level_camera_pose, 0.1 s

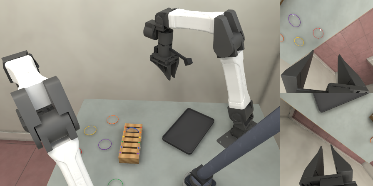R 112 564 794, -2 100 -2, -72 -3 -69, 26. L -321 562 500, -2 100 3, -81 0 -59, 75. Camera 695, -3 63 77, 100 4 0
R528641449498600498428497431026 L420641375498600503419500441075

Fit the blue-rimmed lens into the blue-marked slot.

R521641439497600498437497423026
